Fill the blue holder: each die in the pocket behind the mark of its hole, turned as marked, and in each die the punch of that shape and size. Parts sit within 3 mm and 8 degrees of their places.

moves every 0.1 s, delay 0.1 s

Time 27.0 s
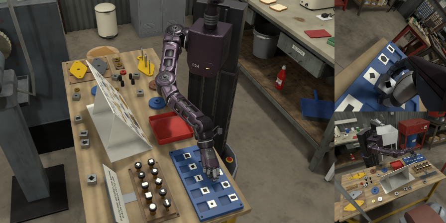C541 R543749448499600500532500405046t512510605i520569606m505569606r492534555l482533550e498695525

R485461509500501500500
R475458516500502500500e461475506
R464460522500503500500
R457466526500503500500
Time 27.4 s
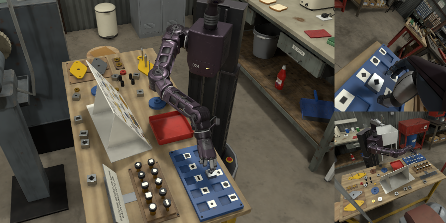C541 R538736451499600499531500405046t512510605i520569606m505569606r492534555l482533550e488688525

R454470527
R454472527501502500500
R454472527501503500500e458483526
R454472528501503500500e459482530
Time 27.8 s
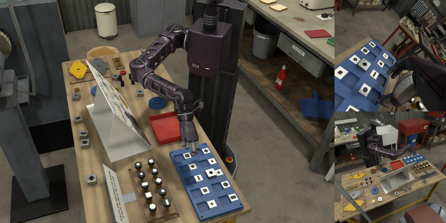C541 R520723461499600499528499404046t512510605i520569606m505569606r492534555l482533550e469682533

R454472528501503500500
R453472528501503500500
R454472527501503500500
R454472527501503500500
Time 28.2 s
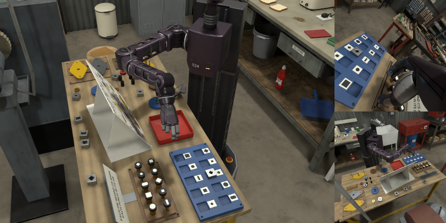C541 R502712471499600499523499403046t512510605i520569606m505569606r492534555l482533550e453675546

R455472527
R454472527501503500500
R454472527501503500500e480486538
R455472527500503500500e483486537
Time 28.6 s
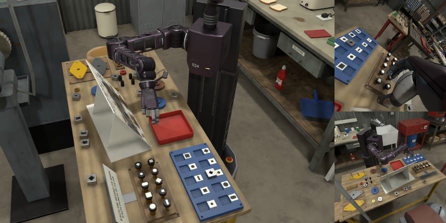C541 R486703480500600499521499402046t512510605i520569606m505569606r492534555l482533550e443672560

R454472528500503500500e485483540
R454473528501503500500e488486538
R454475529501504500500e491486536
R454476529e493488535
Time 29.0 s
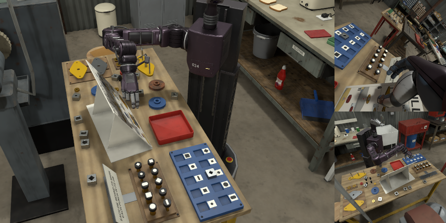C541 R465691492500600499516499401046t512510605i520569606m505569606r492534555l482533550e437666575

R454477529500503501500e495487535
R454479531500503501500e496491533
R454481532500504500500e498491532
R453484532501504500500e499493529
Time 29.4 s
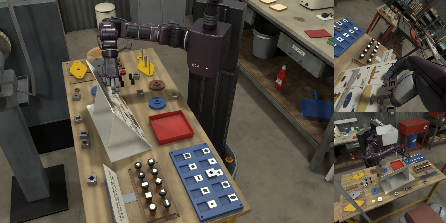C541 R446682504500600499512499401046t512510605i520569606m505569606r492534555l482533550e434661589

R453487533501504500500e500494527
R454490534501503500500e501495526
R454494537500503501500e501497526
R454498538500503501500e501503524
